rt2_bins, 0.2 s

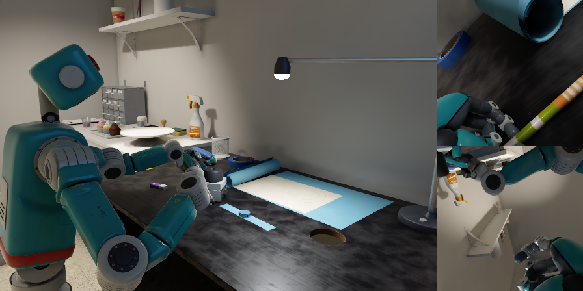R 378 -170 187, 89 21 40, -23 97 0, 34, tips 10 1 73, 10 61 74, 4 29 49, -6 27 43, -14 26 39. L 535 80 -2, 3 -15 -99, -98 -19 0, 1, tips 11 -21 71, 13 -34 72, 4 -29 46, -7 -26 41, -14 -26 37. Camera -120 -825 393, 62 75 -22, 77 -64 0

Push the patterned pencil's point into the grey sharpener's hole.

0 128 128 128 128 128 128 118 128 128 128 128 128 128 128 128 128 128 128 128 128 128 128 128 128 129 128 128 128 253 128 128 128 128 128 128 128 128 128 128 127 128 128 127 128
